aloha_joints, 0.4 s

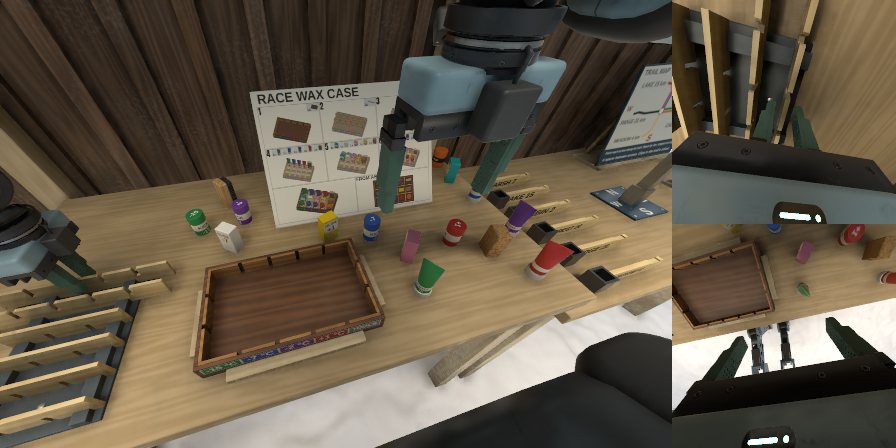R joints 155 45 -89 116 -57 101 -105, 390 -186 266, 0 0 -100, 0 -100 0, 110. L joints 124 54 -95 86 92 -88 -58, 571 363 43, -1 0 -100, 100 0 -1, 24. Torso joints 344. Base. Head -16 45. Camera 213 -22 427, 68 -19 -71, -27 -96 0
[2.171, 0.934, -1.661, 1.501, 1.608, -1.528, -1.007, 0.22, 2.710, 0.788, -1.551, 2.030, -0.996, 1.766, -1.837, 1.00, 0.344, 0.000, 0.000, 0.000, -0.271, 0.784]

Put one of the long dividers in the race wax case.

[2.157, 0.933, -1.655, 1.499, 1.601, -1.523, -1.007, 0.00, 2.710, 0.788, -1.551, 2.030, -0.995, 1.767, -1.837, 1.00, 0.344, 0.000, 0.000, 0.000, -0.271, 0.784]
